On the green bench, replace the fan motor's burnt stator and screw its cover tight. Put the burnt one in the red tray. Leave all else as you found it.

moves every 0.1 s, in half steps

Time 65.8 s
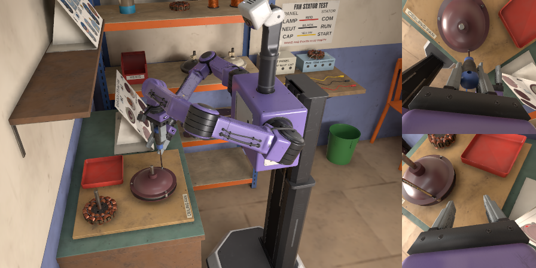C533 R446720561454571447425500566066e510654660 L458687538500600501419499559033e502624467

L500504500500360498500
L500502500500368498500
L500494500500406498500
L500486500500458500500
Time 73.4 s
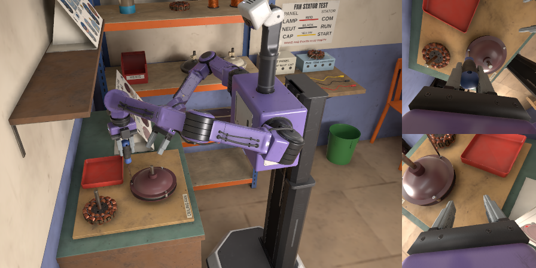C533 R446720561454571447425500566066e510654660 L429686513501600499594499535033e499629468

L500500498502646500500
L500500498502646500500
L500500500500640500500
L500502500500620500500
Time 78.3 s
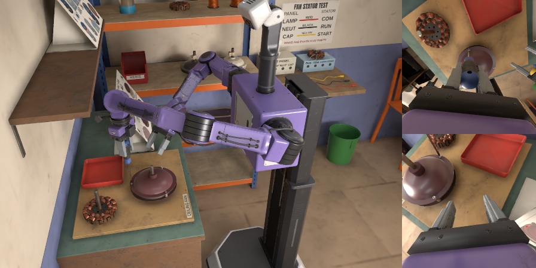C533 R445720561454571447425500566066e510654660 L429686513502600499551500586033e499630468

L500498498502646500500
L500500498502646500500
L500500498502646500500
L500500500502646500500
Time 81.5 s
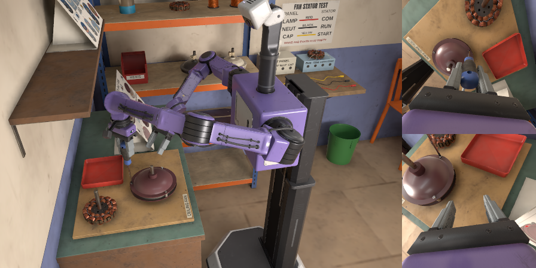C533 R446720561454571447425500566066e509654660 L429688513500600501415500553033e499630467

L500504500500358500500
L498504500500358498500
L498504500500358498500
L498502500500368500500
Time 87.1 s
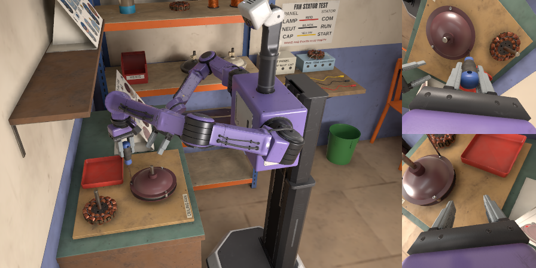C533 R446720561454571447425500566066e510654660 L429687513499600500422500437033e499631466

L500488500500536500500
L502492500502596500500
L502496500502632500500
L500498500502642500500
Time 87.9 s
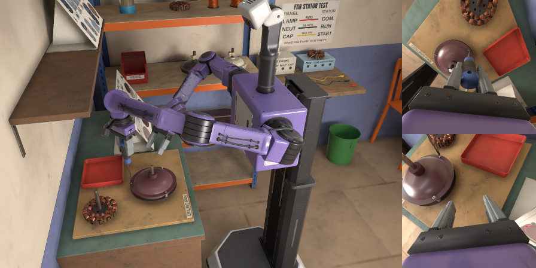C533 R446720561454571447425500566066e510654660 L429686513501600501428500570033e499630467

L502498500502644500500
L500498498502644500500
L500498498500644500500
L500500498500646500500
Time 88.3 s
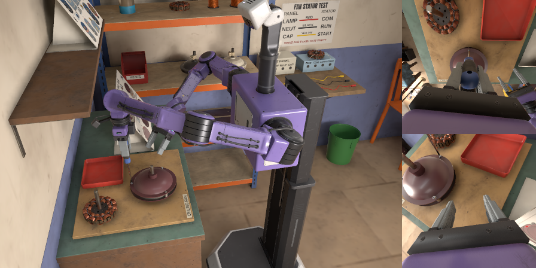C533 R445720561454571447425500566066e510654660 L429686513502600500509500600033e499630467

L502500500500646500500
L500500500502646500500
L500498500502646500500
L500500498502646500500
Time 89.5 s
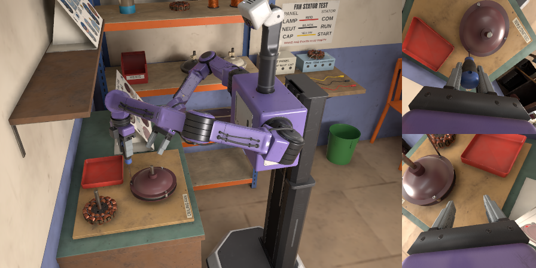C533 R446720561454571447425500566066e510654660 L429687513500600499566499425033e500629468

L500508498
hold
hold
hold
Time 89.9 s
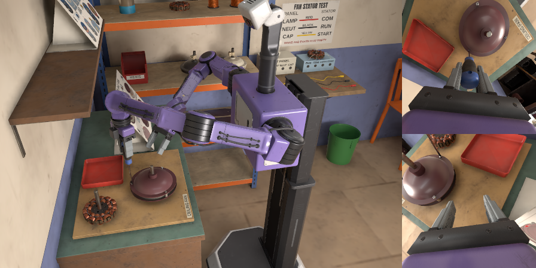C533 R446720561454571447425500566066e510654660 L429687513499600499565500424033e499629467

L500504500500452500500
L500504500498404500500
L502504500498368500500
L502504500498360500500
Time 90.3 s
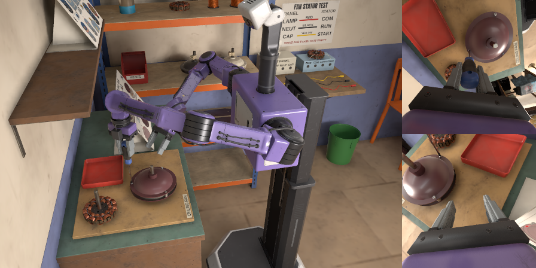C533 R446720561454571447425500566066e510654660 L429687513500600498591499460033e499630468

L502504498500360500500e500496502
L500504498500360500500
L500504500500360498500
L500504500498358498500
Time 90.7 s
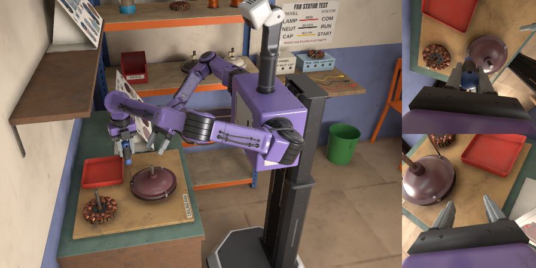C533 R446720561454571447425500566066e510654660 L429687513501600500586499552033e500629468

L502504502498358498500
L502504502498358500500
L502504500498360500500
L500504500500360500500
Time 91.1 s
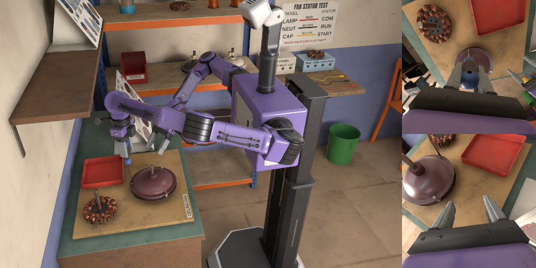C533 R446720561454571447425500566066e510654660 L429687513501600500527500596033e499629468

L500504500500360498500
L500504500500358498500
L500504502500358498500
L500504502500358500500
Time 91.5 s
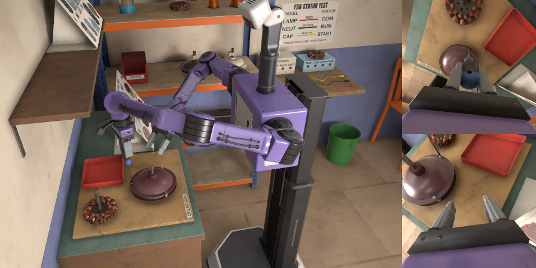C533 R446720561454571447425500566066e510654660 L429687513501600501445500583033e499630467

L500504502498360500500
L500504502500360500500
L498504500500360498500
L498504500500358498500
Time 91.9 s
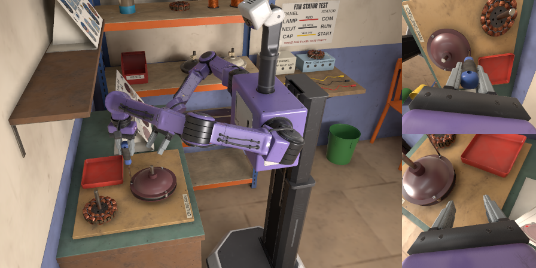C533 R446720561454571447425500566066e510654660 L429687513500600501400500503033e499630466

L498504500500358498500
L500502500500366500500
L500496500500408500500
L500490500500462500500
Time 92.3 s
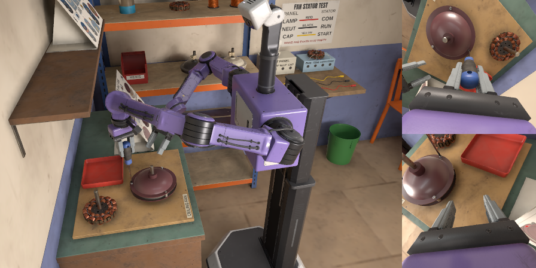C533 R446720561454571447425500566066e510654660 L429687513499600501422500437033e499630466

L498488500500536500500
L500492500500594500500
L502496500500632500500
L502498500502642500500
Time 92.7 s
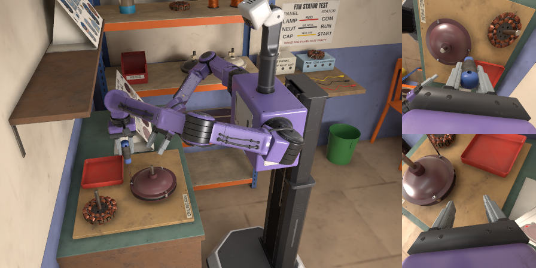C533 R446720561454571447425500566066e510654660 L429686513500600501401500488033e499630466

L502498502502644500500
L502500500502644500500
L502500500500646502500
L500500498500646502500
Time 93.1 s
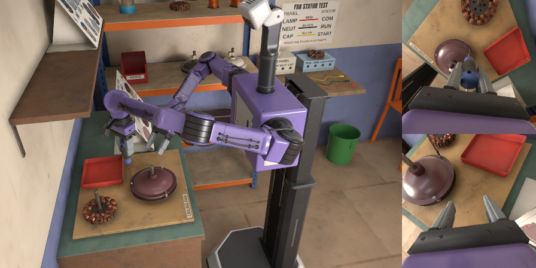C533 R445720561454571447425500566066e510654660 L429686513501600501428500569033e499630467

L500500500500646502500
L500500500502646500500
L500498498502646500500
L500498498502644500500
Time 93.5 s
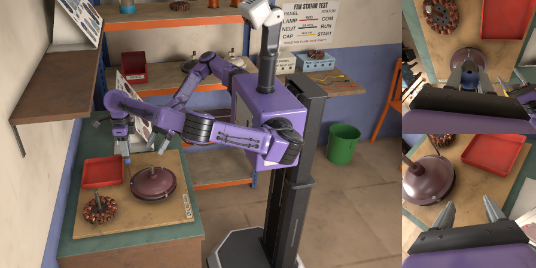C533 R445720561454571447425500566066e510654660 L429686513501600500510499600033e499630468

L502498498500644500500
L502500500500644500500
L500500500500646500500
L500500500502646500500
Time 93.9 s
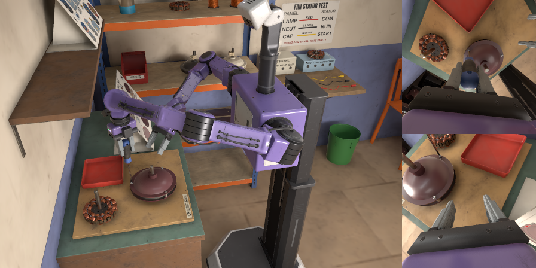C533 R446720561454571447425500566066e510654660 L429686513501600499584500555033e499629468

L498498498502646500500
L500498498502646500500
L500498498502646500500
L500500500500640500500
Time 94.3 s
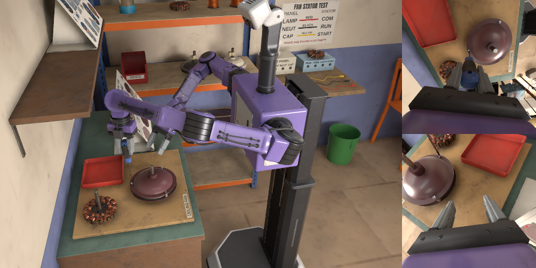C533 R446720561454571447425500566066e510654660 L429686513500600499595499469033e500629468

L500504500500620500500
L500508500500592500500
L500510500500556500500
L500510500
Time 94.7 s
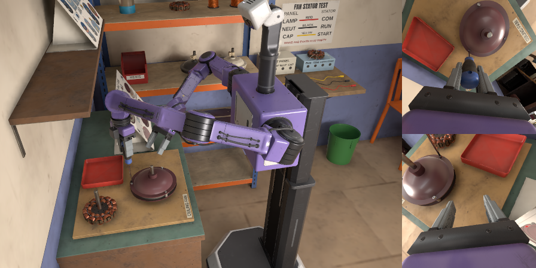C533 R446720561454571447425500566066e510654660 L429687513499600499566500425033e500629467

hold
hold
L500504500500452500500
L500504498500404500500
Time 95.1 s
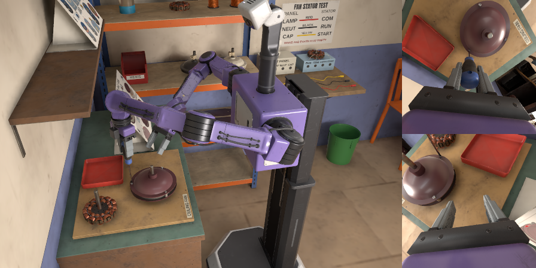C533 R446720561454571447425500566066e510654660 L429687513499600499575500434033e500629467

L500504498500368500500
L500504500498360500500
L500504500498360498500
L502504500498360498500
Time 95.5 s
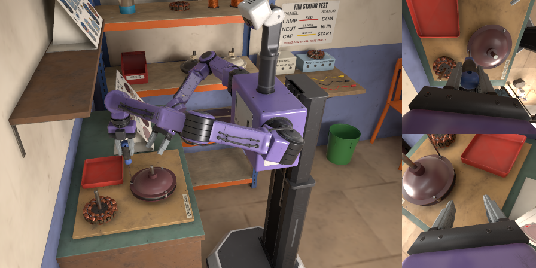C533 R446720561454571447425500566066e510654660 L429687513501600498600500501033e499630468

L502504500500360500500
L502504500498358500500e502498500
L502504500500358500500
L500504500500358498500
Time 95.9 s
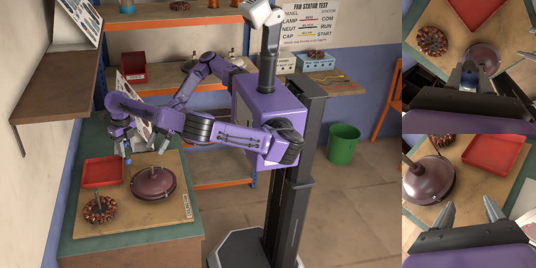C533 R446720561454571447425500566066e510654660 L429687513501600500556500583033e499630468

L500504500498360498500
L500504502498360498500
L500504502498358500500
L500504500498358500500
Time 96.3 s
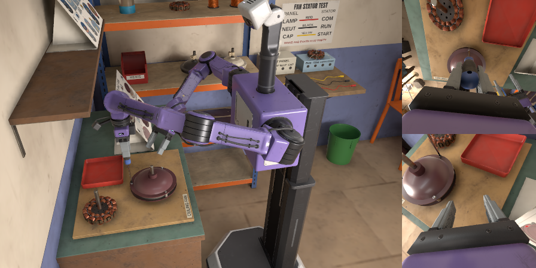C533 R446720561454571447425500566066e510654660 L429687513501600500474500597033e499630468

L500504500500358500500
L500504500500360500500
L500504500500360500500
L500504500500360498500
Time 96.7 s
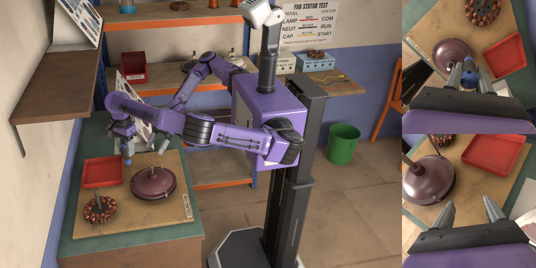C533 R446720561454571447425500566066e510654660 L429687513500600501410499544033e499630466

L498504500500358498500
L498504500500358498500
L498504500498358498500
L500502500498368500500
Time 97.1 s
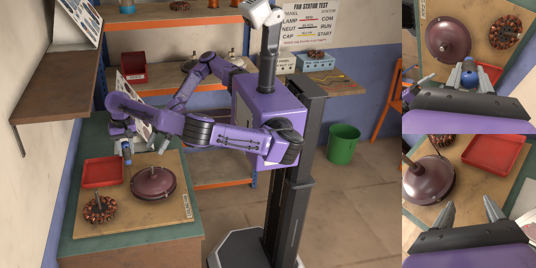C533 R446720561454571447425500566066e510654660 L429687513499600501408500461033e499631466

L500494500500406500500
L500486498500460500500
L498480496500532500500
L501478492500590500500
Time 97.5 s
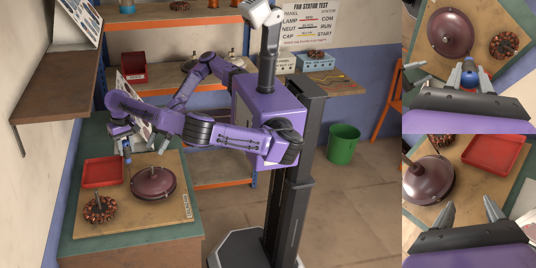C533 R445720561454571447425500566066e510654660 L429685513499600501415500447033e499630466

L503484484502626500500
L504490476502636500500
L509496467500638500500
L513496461500638500500
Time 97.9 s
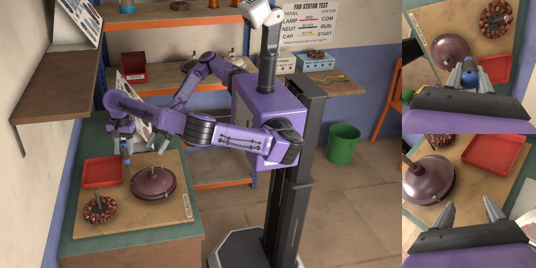C533 R445720561454571447425500566066e510654660 L430683508500600501404500527033e500629463

L522496456500638500500
L528496454502638500500
L538498455502638500500
L546500456500638500500
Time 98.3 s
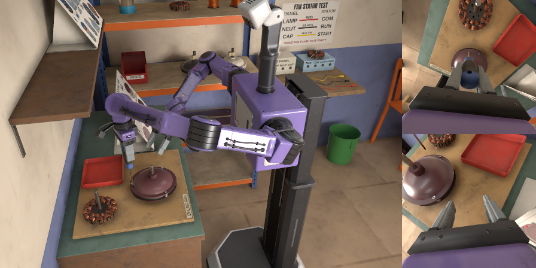C533 R446720561454571447425500566066e510654660 L435683500501600501457499590033e503626454

L553500460500638500500
L559498465500638500500
L564500475500638498500
L566500483500638498500
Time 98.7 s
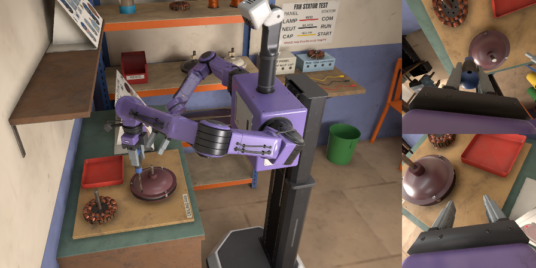C533 R446720561454571447425500566066e510654660 L445683494501600500539500592033e509623443

L567502493500638498500
L564500501500638498500
L561500509500638498500
L555500515500636498500
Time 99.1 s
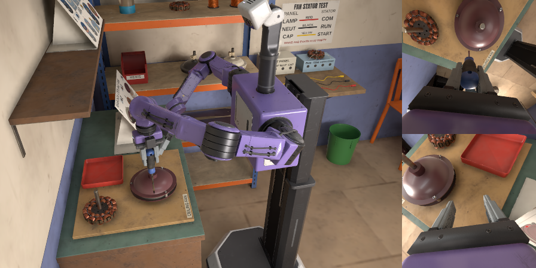C533 R446720561454571447425500566066e510654660 L456683494501600498595500531033e515621437

L549502520502636498500
L540504523502638498500
L532504523502638500500
L524506522500638500500
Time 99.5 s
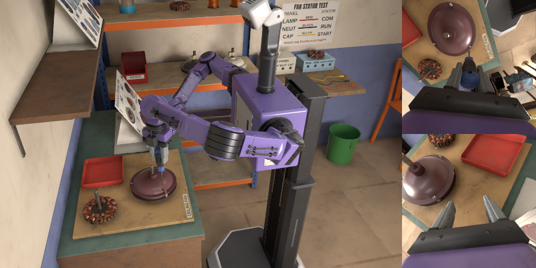C533 R446720561454571447425500566066e510654660 L463684498500600499586500449033e517619435

L514508519500638500500
L507510517500630500500
L501506510500590498500
L500504504500544498500
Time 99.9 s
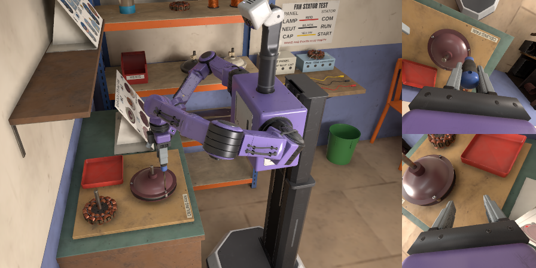C533 R446720561454571447425500566066e510654660 L465686501499600499536499407033e517619435

L500500500500512500500
hold
hold
L500502500
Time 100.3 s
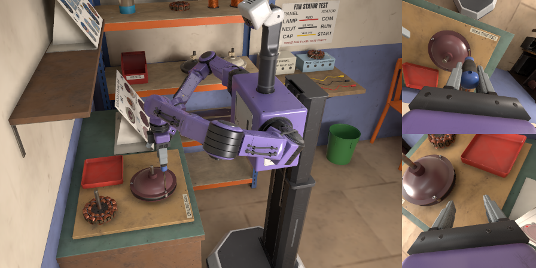C533 R446720561454571447425500566066e510654660 L465686501499600499531499405033e516619436

L500506500502500500500
L500510500
L502510500
L502510500
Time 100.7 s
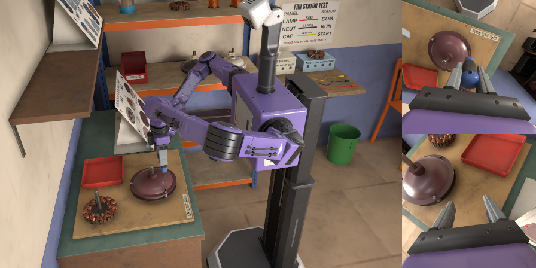C533 R446720561454571447425500566066e510654660 L465687501499600500530500405033e516620435

L500510500500492500500
L500506500500452500500
L500506500500408500500
L500506500500374500500
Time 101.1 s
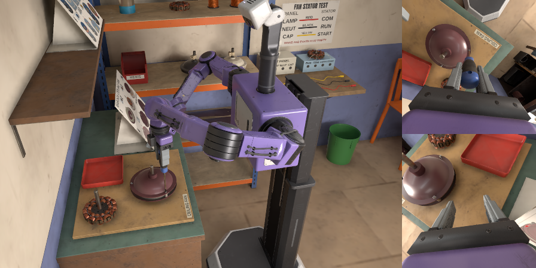C533 R446720561454571447425500566066e510654660 L465688501499600499561500420033e516620435

L500506500500362498500
L500506498500360498500
L502506500500360500500
L502506500500360500500
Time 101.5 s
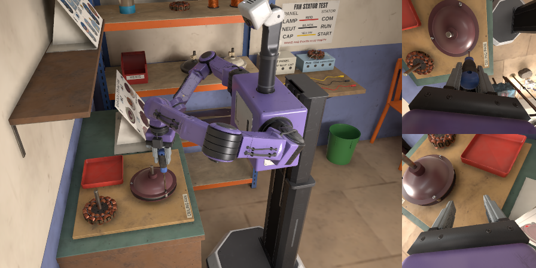C533 R446720561454571447425500566066e510654660 L465688501500600499600500493033e516621435

L502506500500360500500
L500504500500360498500
L500504500500360498500
L500504500500360498500
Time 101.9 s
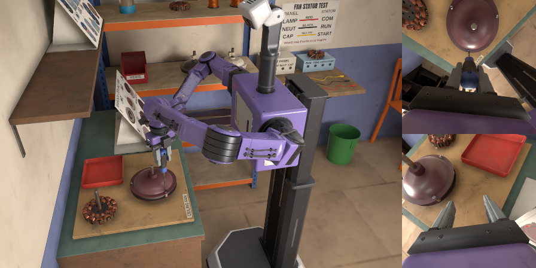C533 R446720561454571447425500566066e510654660 L465688501501600499577500563033e515622435

L502504500500360498500
L502504500500360498500
L500504500500360498500
L500504502500362498500
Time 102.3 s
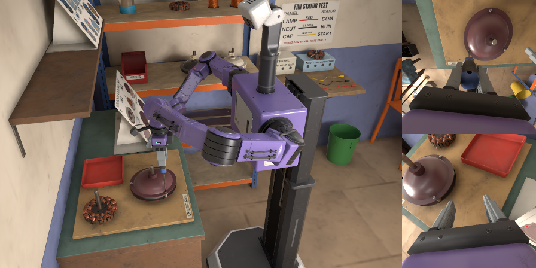C533 R446720561454571447425500566066e510654660 L465688501501600501503499600033e515623434

L500504502500362498500
L500504502500360498500
L500504500500360500500
L500504500502360500500
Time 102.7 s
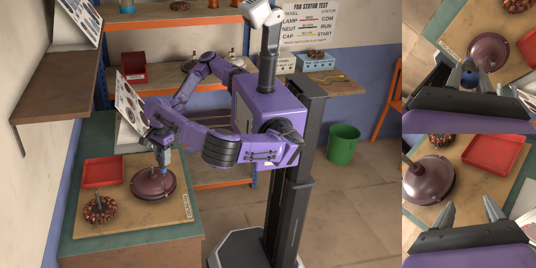C533 R446720561454571447425500566066e510654660 L465688501500600501420499559033e515625433

L500504500502360500500
L498504500502360498500
L498502500500368498500
L498496500500408498500
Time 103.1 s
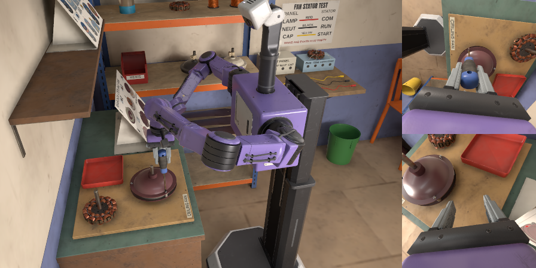C533 R446720561454571447425500566066e510654660 L465688501499600501402500481033e515626433

L500490500500462500500
L500488500500536500500
L502490500502596502500
L502496500500632500500
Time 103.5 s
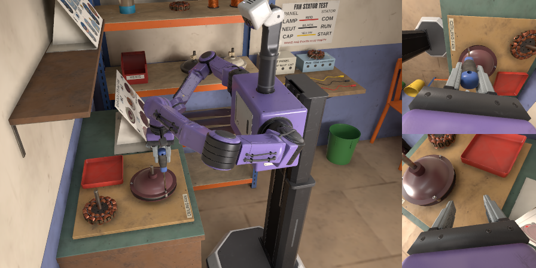C533 R446720561454571447425500566066e510654660 L465687501500600502400500495033e515625433

L500498500500644502500
L500500500500644500500
L500500500500644500500
L502500500500644500500
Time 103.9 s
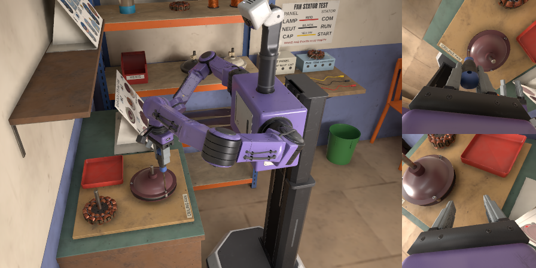C533 R445720561454571447425500566066e510654660 L465687501501600501433500574033e515624434

L502498500500646502500
L502500500502646502500
L500500498502646500500
L500500498500644500500
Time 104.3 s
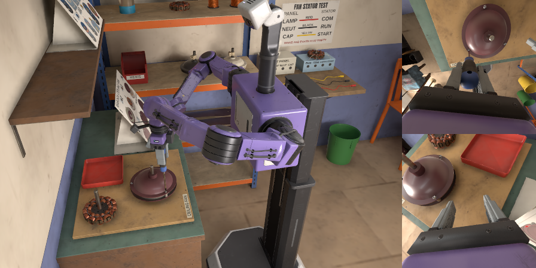C533 R446720561454571447425500566066e510654660 L465687501501600500527499596033e516622434

L498498498500644500500
L500498500500646502500
L500498500502646500500
L500500500502646500500
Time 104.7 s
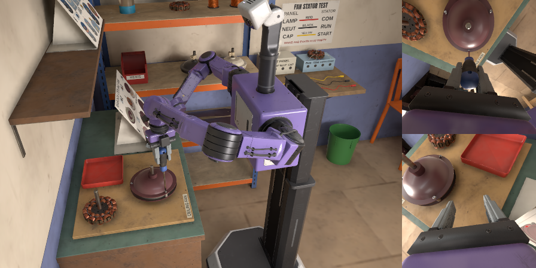C533 R446720561454571447425500566066e510654660 L465686501501600499592500539033e516621435

L500500498500644500500
L500500500500646502500
L500498500500646502500
L498498500500646500500
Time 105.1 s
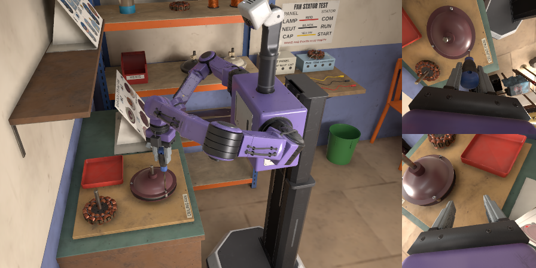C533 R445720561454571447425500566066e510654660 L465687501499600499593500462033e516620435

L498500500500640500500
L500504500500620500500
L500508500500592500500
L500510500500556500500
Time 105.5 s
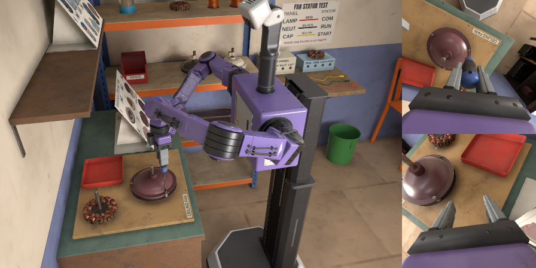C533 R446720561454571447425500566066e510654660 L465687501499600499537500407033e516620435

L500510500
hold
hold
L500504500500452500500
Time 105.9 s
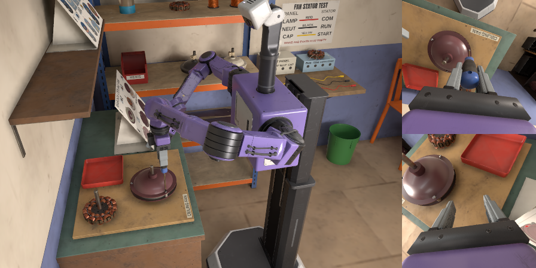C533 R446720561454571447425500566066e510654660 L465688501499600500531500405033e516620435

L500504500500404500500
L500504500500368500500
L502504500500360500500
L500504500500360500500
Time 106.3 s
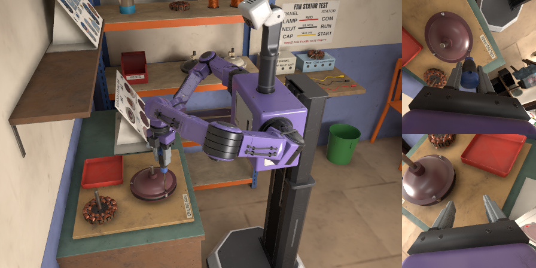C533 R446720561454571447425500566066e510654660 L465688501499600499588500452033e516620435

L500504500500358498500
L500504500500358498500
L502504500500358500500
L502504500500360500500
